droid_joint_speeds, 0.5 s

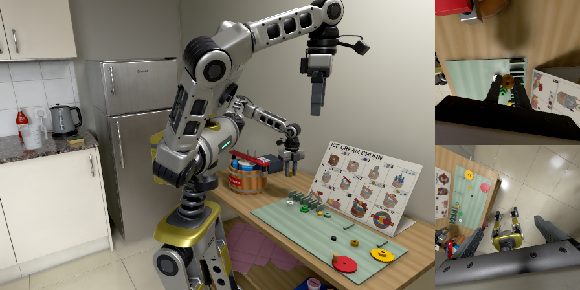R joints 158 11 -130 66 -25 106 -141, 391 -100 575, 0 0 -100, 0 -100 0, 110. L joints 66 108 -86 118 -92 70 139, 253 483 144, 0 0 -100, 77 63 0, 25. Torso joints 466. Base. Camera 442 -870 712, -36 88 -30, 93 37 -2

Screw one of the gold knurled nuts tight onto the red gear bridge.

[0.00, 0.00, 0.00, 0.00, 0.00, 0.00, 0.00, 0.00, 0.02, 0.40, 0.09, 0.19, 0.15, 0.08, 0.03, 0.82, 0.000, 0.000, 0.000, 0.000]
